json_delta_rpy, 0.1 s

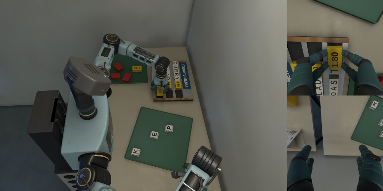R 427 -262 302, 0 0 -100, 0 100 0, 112, tips 19 -66 131, 19 66 131, -19 66 131, -19 -66 131. L 397 375 59, 0 0 -100, -100 4 0, 30, tips 19 22 131, 19 -24 131, -19 -23 131, -19 23 131. Base. Camera 225 -491 1162, 5 60 -80, 100 -8 0

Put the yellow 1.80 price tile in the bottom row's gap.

{"left": {"rotation": {"roll": 0.0, "pitch": 0.0, "yaw": -0.2}, "grip": 0.13}}
